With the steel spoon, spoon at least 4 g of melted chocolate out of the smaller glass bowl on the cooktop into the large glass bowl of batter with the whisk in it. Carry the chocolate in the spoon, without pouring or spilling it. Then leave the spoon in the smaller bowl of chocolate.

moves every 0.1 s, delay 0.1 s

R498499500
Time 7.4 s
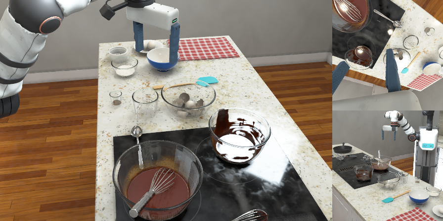C537 R488595433500600500419500559096e448547380

R498497500
R499491500e501492500
R499483501e501483500
R498477501e500479500
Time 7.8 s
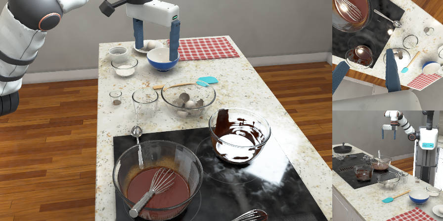C537 R488592433500600500419500559096e448546380

R498475500e500479501
R499475500e500480500
R499479500e501481500
R499481500e501481499
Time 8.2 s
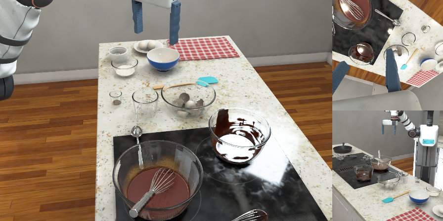C537 R488581433500600500419500559096e448536381

R499483500e501481499
R498488500e502483498
R498495501
hold
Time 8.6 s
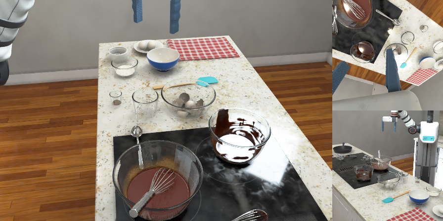C537 R488575433500600500419500559096e448528380

hold
hold
hold
hold
R498501502502499500500
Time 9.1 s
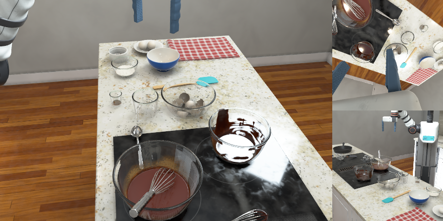C537 R488575433500600500419500559096e448528380

R498504507505497502500
R497509512510494503500
R496512519516491504500
R494513525521490505500
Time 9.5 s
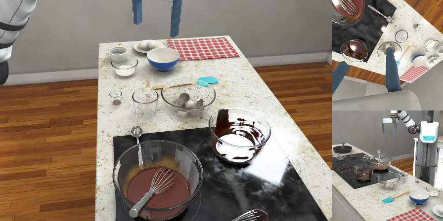C537 R487578437496599511415490552096e450529378

R492512531526490506500
R490508536530490506500
R488502540535492505500
R489495541538496505500
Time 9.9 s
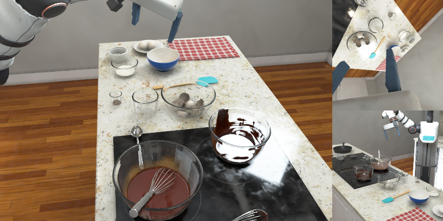C537 R484583451482586548411465529096e456536371

R491487539540501506500
R496481534540506507500
R502478527538511507500
R507481520534517508500
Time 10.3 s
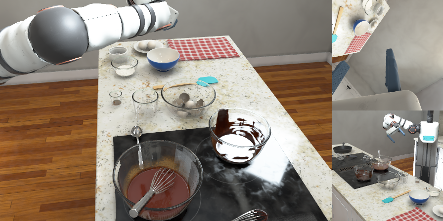C537 R482577467478543588415447505096e462551361

R510488514528520511500
R511498508520521514500
R512512502512522518500
R512526498505523524500
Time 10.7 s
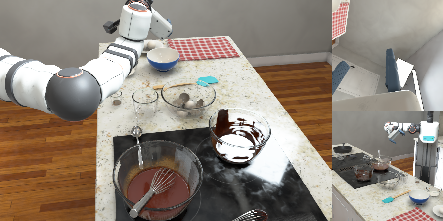C537 R486573472498508600425433504096e465574354

R511535495501522529500e493556501
R508540492499521531500e489554504
R503545490497519532500e486549506
R501553488494518534500e484542506
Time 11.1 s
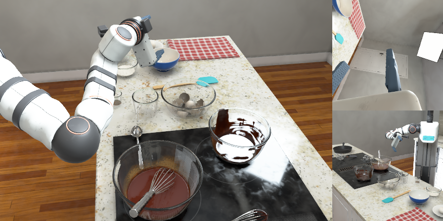C537 R491590469531514594470407523096e462599353

R500570482490519538500e482533503
R499593472486522544500e481524496
R496604462483524545500
R491596456483524539500
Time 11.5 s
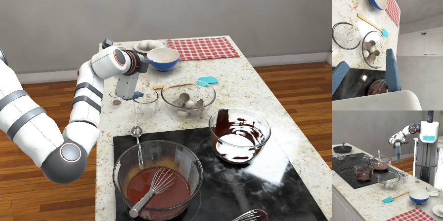C537 R491625458539551577537415537096e454615354

R488577458484521531500
R487556465487516523500
R488538474490512516500
R493521485494507509500
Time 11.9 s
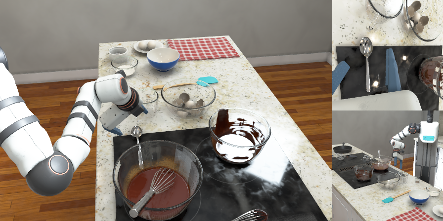C537 R487656441530580552578448535096e447618350

R497508495
hold
R499500500499500500500
hold
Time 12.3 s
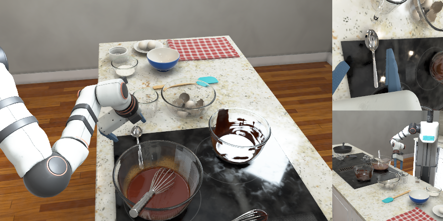C537 R486659439528583549582453533096e446618349

R499500500499500501488
R499501497496503504500
R499503492493506509468
R500505487489509513500
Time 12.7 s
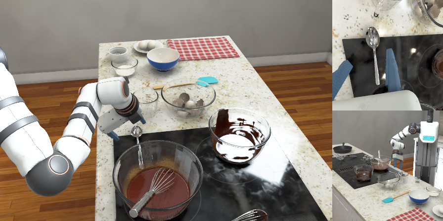C537 R485660437525586544585459532077e447618349

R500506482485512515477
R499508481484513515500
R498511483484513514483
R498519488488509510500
